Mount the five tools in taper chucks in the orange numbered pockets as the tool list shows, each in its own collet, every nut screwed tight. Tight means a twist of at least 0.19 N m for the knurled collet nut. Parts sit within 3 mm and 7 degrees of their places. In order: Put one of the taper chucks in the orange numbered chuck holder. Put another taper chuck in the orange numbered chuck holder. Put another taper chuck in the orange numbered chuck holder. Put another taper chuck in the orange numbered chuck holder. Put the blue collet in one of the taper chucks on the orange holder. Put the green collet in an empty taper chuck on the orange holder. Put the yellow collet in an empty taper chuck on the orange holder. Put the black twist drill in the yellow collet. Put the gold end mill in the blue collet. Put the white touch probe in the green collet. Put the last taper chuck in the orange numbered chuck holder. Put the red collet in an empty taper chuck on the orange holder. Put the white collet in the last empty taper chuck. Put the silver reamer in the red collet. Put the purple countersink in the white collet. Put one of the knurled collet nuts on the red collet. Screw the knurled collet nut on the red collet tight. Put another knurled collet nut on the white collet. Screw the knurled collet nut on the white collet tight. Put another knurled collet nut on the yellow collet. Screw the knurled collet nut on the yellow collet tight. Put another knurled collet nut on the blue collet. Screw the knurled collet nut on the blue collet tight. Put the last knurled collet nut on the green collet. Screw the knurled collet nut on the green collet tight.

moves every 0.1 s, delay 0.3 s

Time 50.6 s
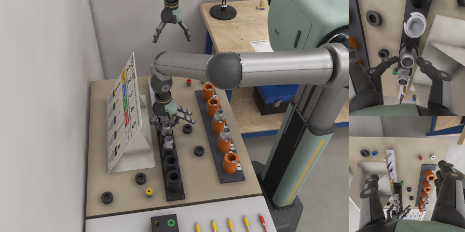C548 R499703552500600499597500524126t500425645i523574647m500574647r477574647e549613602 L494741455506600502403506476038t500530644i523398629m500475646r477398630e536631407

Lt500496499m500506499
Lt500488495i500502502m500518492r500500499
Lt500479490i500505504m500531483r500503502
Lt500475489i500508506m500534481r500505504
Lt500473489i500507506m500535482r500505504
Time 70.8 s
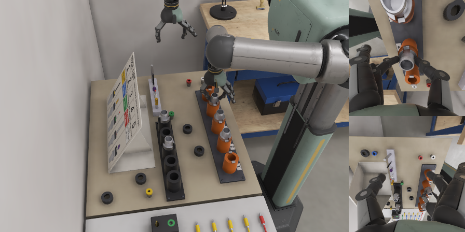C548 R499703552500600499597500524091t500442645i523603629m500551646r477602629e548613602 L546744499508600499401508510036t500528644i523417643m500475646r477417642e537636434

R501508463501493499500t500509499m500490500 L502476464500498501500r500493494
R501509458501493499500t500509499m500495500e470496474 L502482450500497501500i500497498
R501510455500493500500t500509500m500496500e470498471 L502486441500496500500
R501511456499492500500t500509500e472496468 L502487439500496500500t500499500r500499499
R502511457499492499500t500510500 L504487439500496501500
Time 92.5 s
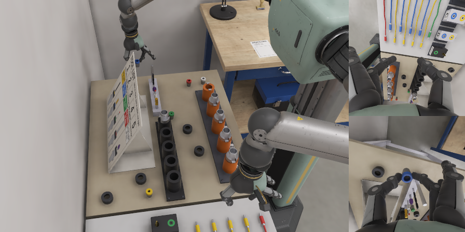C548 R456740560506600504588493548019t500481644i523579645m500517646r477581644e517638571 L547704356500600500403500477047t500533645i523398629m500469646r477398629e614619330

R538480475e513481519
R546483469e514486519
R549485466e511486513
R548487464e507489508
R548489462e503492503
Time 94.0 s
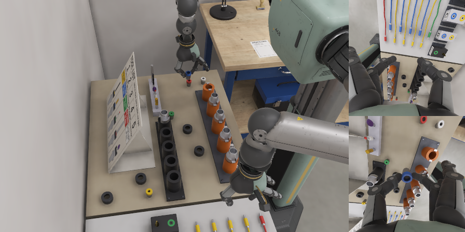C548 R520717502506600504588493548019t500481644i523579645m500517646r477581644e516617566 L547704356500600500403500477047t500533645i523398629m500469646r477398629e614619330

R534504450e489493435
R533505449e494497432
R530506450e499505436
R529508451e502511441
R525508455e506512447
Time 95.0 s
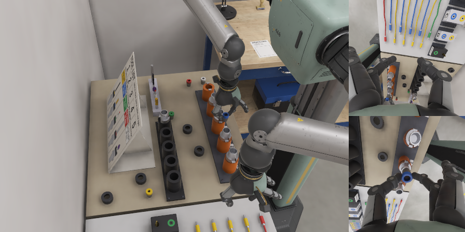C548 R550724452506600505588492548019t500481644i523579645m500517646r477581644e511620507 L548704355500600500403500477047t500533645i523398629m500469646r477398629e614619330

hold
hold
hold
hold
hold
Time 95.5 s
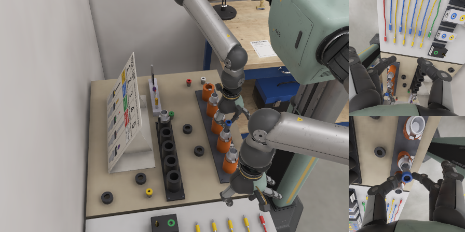C548 R552728449506600504588493548019t500481644i523579645m500517646r477581644e512624501 L547704356500600500403500477047t500533645i523398629m500469646r477398629e614619330

hold
R500499502
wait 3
R501501502499500500500
R500503503498500500500
R500503503497500500500
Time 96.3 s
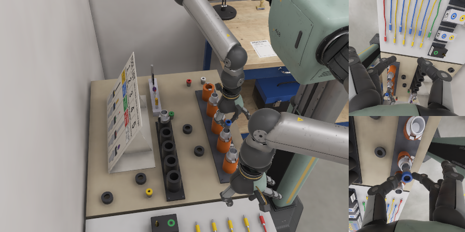C548 R552728449506600504588493548019t500481644i523579645m500517646r477581644e512624501 L548704356500600500403500477047t500533645i523398629m500469646r477398629e614619330

R501503502
R501506502
R501511501
R501513501
R501513502
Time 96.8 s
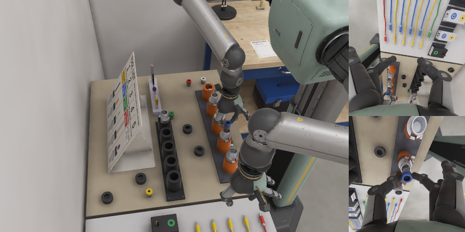C548 R552730449506600501588494548019t500481644i523579645m500517646r477581644e511625503 L547704356500600500403500477047t500533645i523398629m500469646r477398629e614619330

R500511501499500500500
R501509501
R501504502
hold
hold
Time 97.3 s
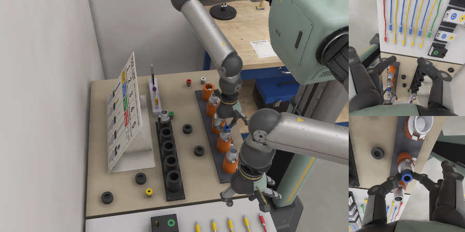C548 R551737449506600500588494548019t500481644i523579645m500517646r477581644e511630503 L548704355500600500403500477047t500533645i523398629m500469646r477398629e614619330

Rt500509497m500487496
Rt500503499m500495499
Rt500499500m500501500
hold
Rt500499500m500501500
R501497502t500499500
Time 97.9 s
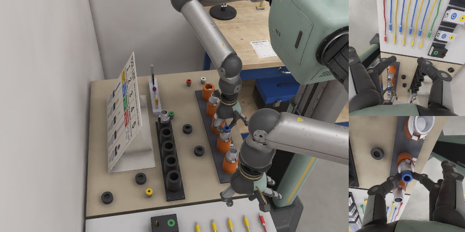C548 R551737449506600500588494548020t500480645i523579645m500518646r477581644e511631503 L548704356500600500403500477047t500533645i523398629m500469646r477398629e614619330

R498490504t500497500m500502500
R494483507t500492500i500508496m500507500r500507496
R485486514500502500500i500514492m500509500r500513492
R476493521501504500500i500514492m500507500r500517489
R466499529501505500500i500511493r500513491
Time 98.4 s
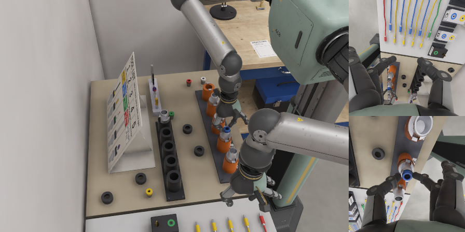C548 R551735450506600500588494548025t500478645i523579645m500520646r477581644e511630504 L548704355500600500403500477047t500533645i523398629m500469646r477398629e614619330

R460503535501506500500i500508494r500510492e493493543
R457508537500506500500t500499500i500505495r500506495
R457513537500506501500
R459517536501506500500i500504497r500503498
R459520535501506500500i500504497
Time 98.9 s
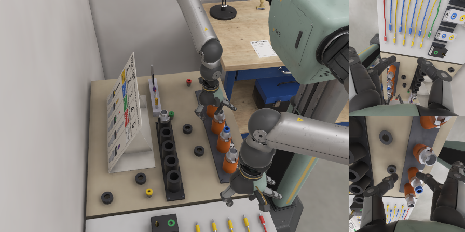C548 R533733464507600501591494540039t500471645i523596635m500528646r477599632e508625521 L547704356500600500403500477047t500533645i523398629m500469646r477398629e614619330

R460524534501506500500
R463526533501505501500i500504497e502510519
R467525530501505501500i500504496r500501499
R472521524500504501500
R481515517500503500500i500504497
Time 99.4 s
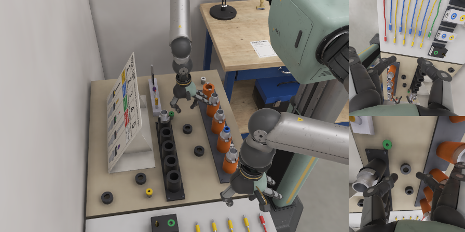C548 R511744483507600502595493530040t500471645i523599632m500528646r477602630e508629541 L548704356500600500403500477047t500533645i523398629m500469646r477398629e614619330

R488510512
R495504506
Ri500501499
hold
hold
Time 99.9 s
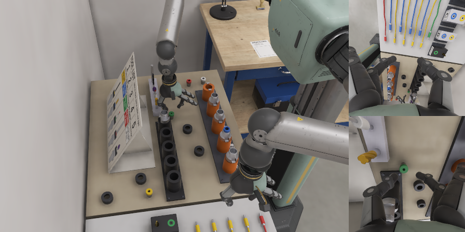C548 R499754493507600502597492525040t500471645i523602630m500528646r477601630e508634547 L547704356500600500403500477047t500533645i523398629m500469646r477398629e614619330

hold
R499506500
R498513500t500501500m500499500
R499518500
R499518500t500504499i500498502m500494499r500500499e501521497
R501515501t500501500i500500499m500499500r500501499e502519501
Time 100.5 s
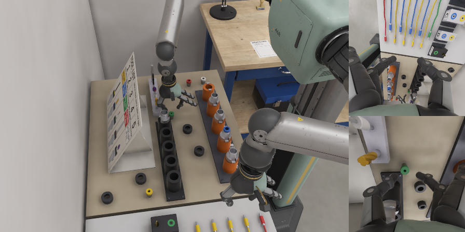C548 R498756493507600502597493524040t500471645i523603629m500528646r477601630e508635547 L548704356500600500403500477047t500533645i523398629m500469646r477398629e614619330

R501510502t500504500m500497500
R500505501t500506501m500495501r500503497
R501501501t500510501i500502498m500492501
Rt500512500m500489500
Rt500504499m500495499
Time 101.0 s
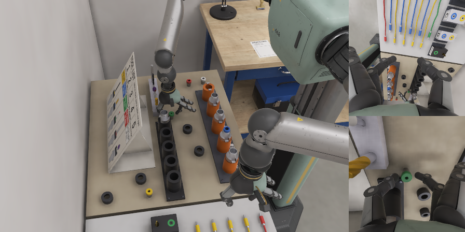C548 R498764493507600502597493525032t500474645i523599632m500524646r477600632e509643545 L548704356500600500403500477047t500533645i523398629m500469646r477398629e614620330

Rt500508497i500501499m500488496r500501499
Rt500511495i500497502m500481492r500498502
Rt500512495i500494504m500480492r500495504
Rt500513495i500494504m500480492r500494505
Ri500497502r500494504
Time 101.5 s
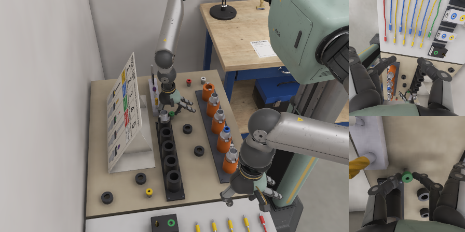C548 R498764493507600502597493525020t500481645i523598633m500518647r477598633e509643545 L547704356500600500403500477047t500533645i523398629m500469646r477398629e614620330

Ri500499500r500495503
R501497501r500497502
R503486500
R506474498
R518463494
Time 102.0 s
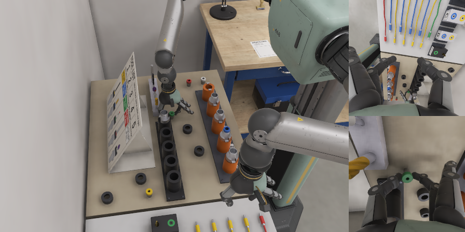C548 R498764493507600502597493525019t500481645i523586642m500518646r477587641e509643545 L548704356500600500403500477047t500533645i523398629m500469646r477398629e614620330

R531457490
R540456487
R545457485e499477494
R548460484e498479487 Le497496501
R550465482e497483482
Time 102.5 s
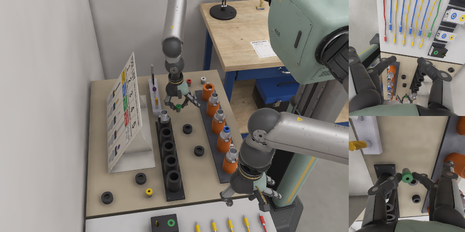C548 R508747489507600502597493524019t500481645i523584643m500518646r477587642e509635549 L547704356500600500403500477047t500533645i523398629m500469646r477398629e614620330

R551472482500501499500e498489473
R551478483
R544486486
R534494489
R522503493
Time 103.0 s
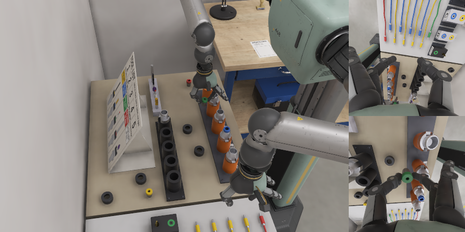C548 R534728479506600502597493524019t500481645i523584643m500518646r477587642e508625541 L547704356500600500403500477047t500533645i523398629m500469646r477398629e614619330

R514508497
R506506500
R502502501
hold
hold
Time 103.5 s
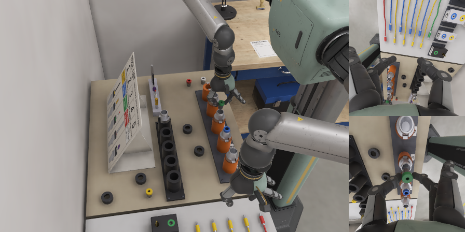C548 R548728474507600502597493524019t500481645i523584643m500518646r477587641e507626529 L547704355500600500403500477047t500533645i523398629m500469646r477398629e614619330

hold
R501501501500500499500
R501504501
R501505502499500498500
R500504501
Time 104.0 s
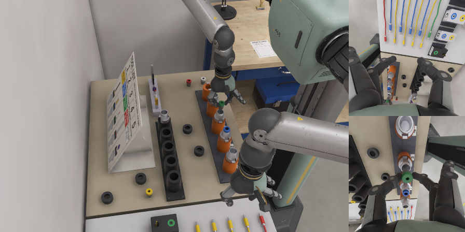C548 R548728474507600502597493524019t500481645i523584643m500518646r477587641e507627528 L548704356500600500403500477047t500533645i523398629m500469646r477398629e614619330

R500507501499500499500
R501511501
R502513501
R501512501
R501510501
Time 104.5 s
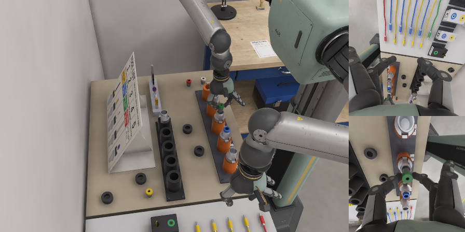C548 R548732474510599501597490524019t500481645i523584643m500518646r477587641e507630530 L547704356500600500403500477047t500533645i523398629m500469646r477398629e614619330

R501508501
R501504501
R502502502
hold
hold
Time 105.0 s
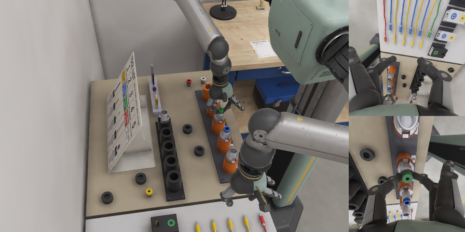C548 R548738474510600501597490524019t500482644i523584643m500518646r477587641e507635529 L547704355500600500403500477047t500533645i523398629m500469646r477398629e614619330

Rt500506498i500502499m500490496r500501499 L493505506500503500500t500497500m500503501
R502501502t500499500i500501500m500499500r500501500 L483511512500506500500t500496499m500505499r500500501
Rm500501500 L472519518500509499500t500487497i500503502m500518496r500503503
Rr500501499 L464525522500511499500t500498500i500500499m500501500r500499500
Rt500500499i500499500m500501500 L460528524500513499500i500499499
R501498503t500499500i500501500m500501500 L460528525500514500500t500504501
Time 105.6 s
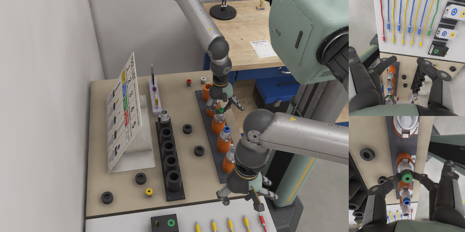C548 R548738474509600501597491524020t500480645i523585643m500518646r477586642e507635530 L544706358501600500402501481043t500531645i523398629m500471647r477398629e609618331

R500489505t500495500i500503498m500505500r500502499e499488504 L459529526500514500500
R496479508t500490501i500511493m500509500r500510493 L459528526500513500500
R486476517500500501500i500512492r500511492 L460528525500513500500
R477476528500500502500t500494501i500510493m500505500r500511491 L459529525499514500500
R469475537500500502500i500506495m500501500r500508493 L459529526499514500500e453516542
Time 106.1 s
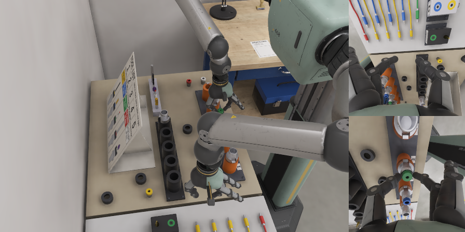C548 R548736474510600501597490524025t500479644i523585642m500521647r477587641e507633530 L522722370504600500400504505039t500529645i523397629m500472646r477398630e580618341

R465475542500500502500t500499500i500504496 L459528526500513500500
R463474544500500503500i500504497r500504497 L459529525500513500500
R463474544500500503500 L460529524499514500500e464533551
R464474542500500503500i500503497 L464525521499512500500e472535551
R465474541500500503500i500504497e527486543 L470521517499510500500e479533549
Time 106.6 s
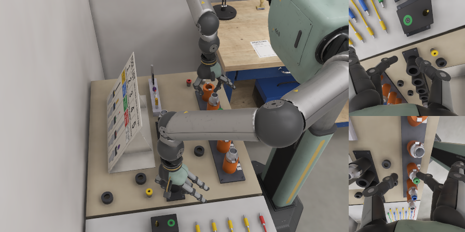C548 R534722490507600500597493524040t500471645i523596635m500528647r477600631e511621553 L499739384505600499405506531040t500529645i523397629m500472646r477399630e554627362

R468476538i500504496e526481532 L479515512499507501500e486526540
R472480532501500502500i500503498e521485523 L488509508500504501500e492518529
R480485522i500504496 L496504502
R488490513501500502500 L500501499500501501500
R494494506i500504496
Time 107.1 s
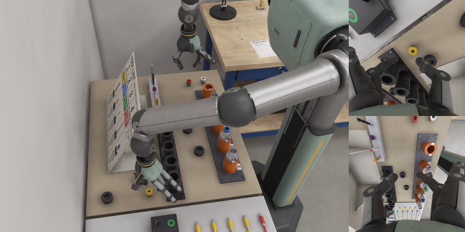C548 R514709513503600499597498524040t500470645i523598634m500528647r477603629e526611581 L480752395507600496414508550040t500529645i523397629m500472646r477399630e541643387

Ri500503498 L502499499500500500500
hold
hold
hold
hold
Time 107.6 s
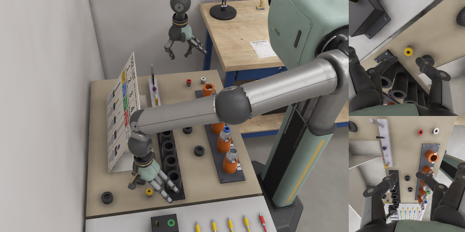C548 R507704521500600500597500524040t500470645i523603629m500528647r477603629e531610586 L479754396506600496415507551040t500529645i523397629m500472646r477399630e540645391

R502499498 L503499498
R503499497 L504499497
hold
hold
R501499499
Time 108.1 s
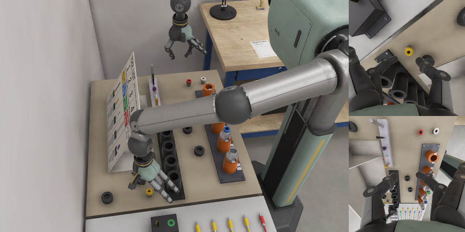C548 R507704521500600500597500524040t500470645i523603629m500528647r477603629e531610586 L479754396506600496415507551040t500529645i523397629m500472646r477399630e540645390

hold
L502501499
L500507498
L499513497t500498500m500502500r500499499
L499517498m500503500
L501518499t500500501m500500501
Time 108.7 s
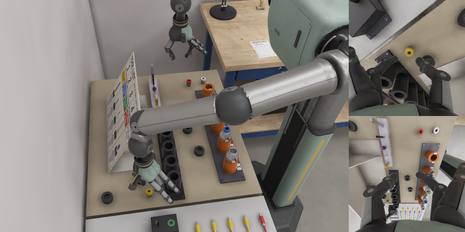C548 R507704520500600500597500524040t500470645i523603629m500528647r477603629e530610586 L479754395506600496415507551040t500529645i523397629m500472646r477399630e540645390

L502514500t500497500m500502500
L502508499t500494500m500505500
L503503499t500491500m500510500
Lt500489500m500512500
L503499500t500498499m500503499
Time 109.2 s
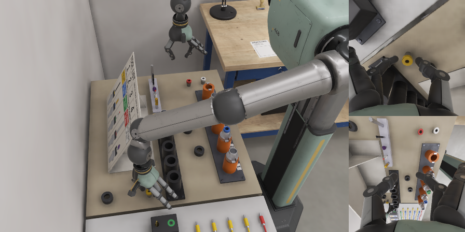C548 R507704520500600500597500524040t500470645i523603629m500528647r477603629e530610586 L478763395506600496415508551036t500528645i523397629m500474647r477399631e540653397

Lt500493497i500504503m500510496r500500499
Lt500489496i500506505m500517493r500503503
Lt500487495i500506505m500519492r500506505
Li500506505r500507505
Li500506505r500507505
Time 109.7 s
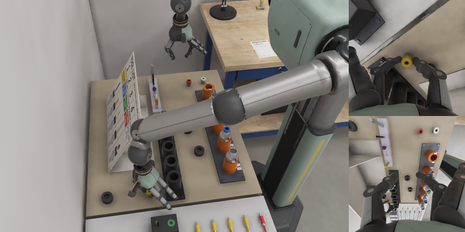C548 R507704520500600500597500524040t500470645i523603629m500528647r477603629e530610586 L478764395506600496415507551020t500520644i523400631m500483646r477401633e540654398

Lt500491497i500507505m500513495
Lt500495499i500507504m500507498r500507504
L502495499i500507504m500506498
L503485499i500507504r500505503
L505474500i500507504r500505503
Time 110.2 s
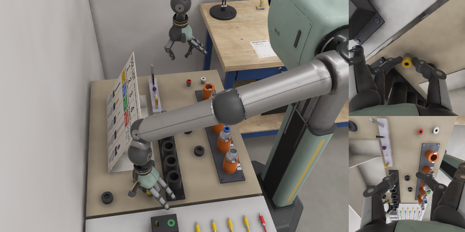C548 R507704520500600500597500524040t500470645i523603629m500528647r477603629e530610586 L478764395506600496415507552018t500519644i523408638m500484646r477409639e540654398

R502499499 L509463501i500507503
L517460504500499500500t500494498i500505502m500509497
L528461509t500493497i500503502m500511496
L538464513500498499500t500491497i500502501m500513495r500501500e517478462
L545464516500498499500t500490496m500515494e518481464
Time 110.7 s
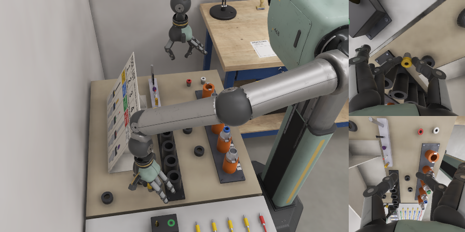C548 R507704520500600500597500524040t500470645i523603629m500528647r477603629e530610586 L480751395506600496414507551019t500519645i523419643m500483646r477417643e541645389

L549465518500498499500t500489496m500517494r500502501e518476469
L551467519501498500500t500488496m500517493r500503501e517473477
L554472520501497499500m500517493e516472481
L556477521500497499500e514477485
L557483521500497498500e511481490
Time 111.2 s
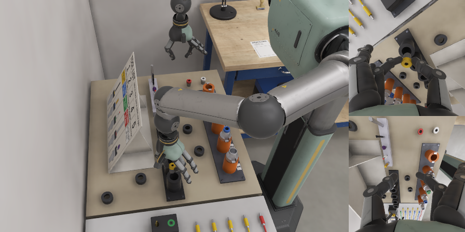C548 R507704520500600500597500524040t500470645i523603629m500528647r477603629e530610586 L502732404505600496413507548018t500519644i523422645m500484646r477419644e550630368

L558487521e508483494
L559492521500498499500e505492496
L558499521500497499500e501501499
L554504520500497499500e496505503
L544507516500498499500
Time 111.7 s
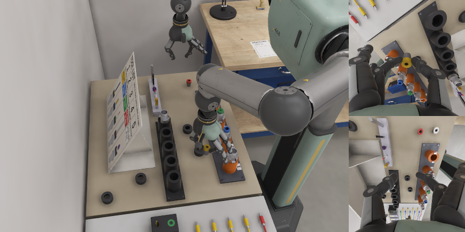C548 R507704520500600500597500524040t500470645i523603629m500528647r477603629e530610585 L532722415505600496410506544017t500518644i523422645m500484646r477422645e558617359

L533508512
L522512508500499499500
L512513503
L505508501
L502502500501500500500
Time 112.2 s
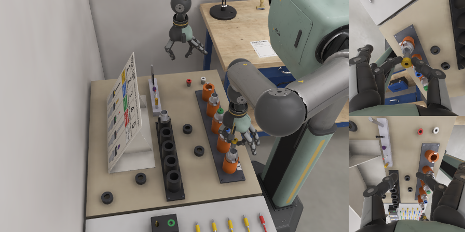C548 R507704520500600500597500524040t500470645i523603629m500528647r477603629e530610585 L555725424506600496409507540017t500518644i523422645m500484646r477422645e556620361

hold
hold
hold
hold
hold
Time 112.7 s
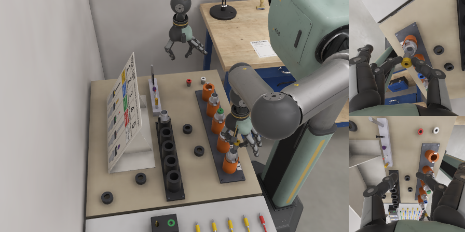C548 R507704520500600500597500524040t500470645i523603629m500528647r477603629e530610585 L557728424507600497409507540017t500518644i523422645m500484646r477422645e555623362

hold
L501499500
L500500500
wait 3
L501499499501500501500
L500499498502500502500
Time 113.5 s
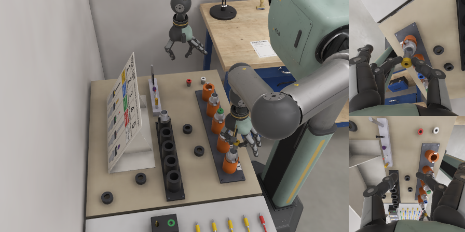C548 R507704520500600500597500524040t500470645i523603629m500528647r477603629e530610585 L557729424507600497409507540017t500518644i523422645m500484646r477422645e555623362

L499499496502500502500
L499500496502500502500
L499500497502500502500
L500500497502500502500
L500499497502500502500
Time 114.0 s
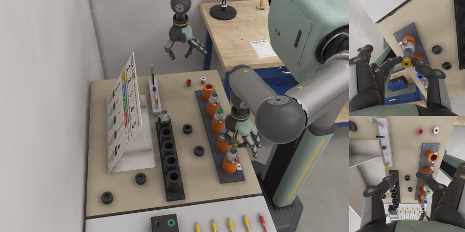C548 R507704520500600500597500524040t500470645i523603629m500528647r477603629e530610585 L556729423504600499408504540017t500518644i523422645m500484646r477422645e557623359

L500500498502500502500
L500506499
L501512499
L501514499
L501514500
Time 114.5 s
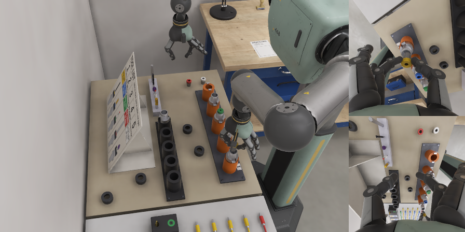C548 R507704520500600500597500524040t500470645i523603629m500528647r477603629e530610585 L555729422501600503408500540017t500518644i523422645m500484646r477422645e561624355

L501512500t500490496m500515494r500501500
L502510500t500496499m500504500
Lt500501501i500497499m500498502r500497499
L502502501t500500501i500495498m500499501r500494498
L502501502t500498500i500494497m500503500r500494497e498499502
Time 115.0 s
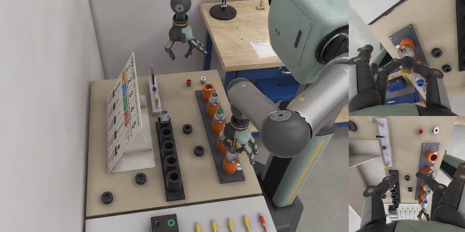C548 R507704520500600500597500524040t500470645i523603629m500528647r477603629e530610585 L555737422501600503408500540000t500510642i523422645m500496641r477422645e560630355

Lt500497500m500505499e498498502
Lt500496500i500498499m500507498r500499499
L502501502501500500500t500495499i500501501m500508497r500501500
Li500503502r500503502
Lt500498500i500505502m500505499r500504502
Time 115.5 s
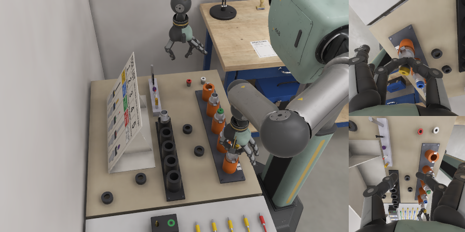C548 R507704520500600500597500524040t500470645i523603629m500528647r477603629e530610585 L555737422500600503408499540000t500509642i523416642m500494643r477417642e560630355

R499500501t500502500m500498500 Lt500500501i500503501m500503499
R491503506500498499500 Lt500505502i500496498m500497501r500496498
R480508511500495498500t500505499i500499501m500493498r500499501 L503501502t500514502i500486492m500487502r500487493
R466513517500492497500t500502500i500499500m500498500r500499500 Lt500520502i500482489m500479502r500482489
R456517522501489497500i500499500m500499500 Lt500521502i500485490m500479502r500484489
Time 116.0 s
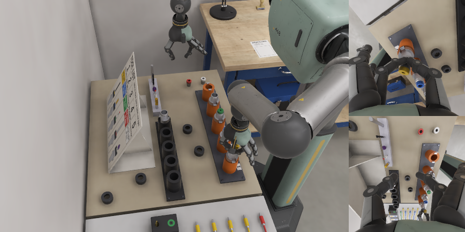C548 R507704520500600500597500524039t500471645i523603629m500527647r477603629e530610585 L555737422500600504408499540000t500508642i523420644m500494644r477420644e560630355

R453518524502488497500t500506499i500498501m500493499r500499501 Lt500516501i500489491m500481502r500488491
R456519522502489498500t500501500i500502499m500499500r500503498e485504480 L501498499t500508500m500489501
R466525516501491499500t500504499i500501500m500495499e485507480 L501489497500499500500t500503500i500497497m500498500
R478531511501494499500t500500501i500501499m500502501 L501480492500498500500i500496496m500502500
R491537505e488524489 L500476482500495500500t500499500i500496496
